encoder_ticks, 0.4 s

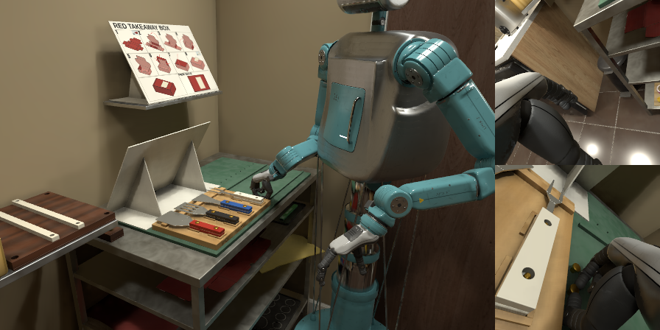R joints -1 6 -39 97 -37 -100 99, 324 -181 871, 4 -7 -100, 44 -89 8, 1, tips 18 34 106, 18 57 108, 6 44 71. L joints -34 28 3 118 16 -45 15, 270 330 885, 0 0 -100, -100 0 0, 96, tips 15 12 123, 21 -106 124, 4 -106 125. Torso joints 481. Base. Camera 699 999 1432, -25 -91 -32, -96 26 0
2040,2121,1606,3156,1622,916,3171,1,18,34,106,18,57,108,6,44,71,1656,2363,2085,3396,2225,1540,2215,96,15,12,123,21,-106,124,4,-106,125,481,0,0,2048

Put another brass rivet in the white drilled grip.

2041,2121,1608,3162,1623,911,3166,0,18,36,105,18,55,107,6,44,68,1656,2363,2085,3396,2225,1540,2215,96,15,12,123,21,-106,124,4,-106,125,481,0,0,2048
